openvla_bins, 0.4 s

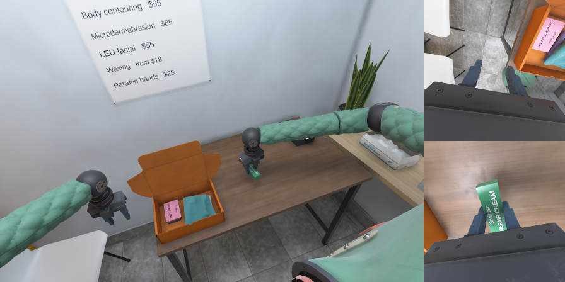R 196 144 997, 12 77 63, 90 -35 26, 33. L -347 292 752, 12 76 64, 95 -28 15, 50. Base. Camera 856, -12 -76 -64

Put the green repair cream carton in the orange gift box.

92 143 89 130 137 135 70 128 128 128 128 128 128 115 128 128 128
